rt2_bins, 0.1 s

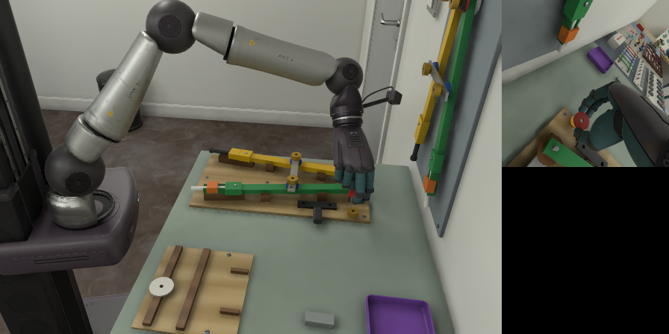R 629 -93 62, 0 0 -100, -2 -100 0, 24, tips 15 27 124, 23 67 125, 6 65 125, -10 43 56, -22 42 51. Base. Camera 335 -785 593, 9 83 -54, 99 -12 -1

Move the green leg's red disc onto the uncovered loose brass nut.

0 128 128 122 128 128 128 229 128 128 128 128 128 128 128 128 128 128 128 128 128 128 128 128 128 128
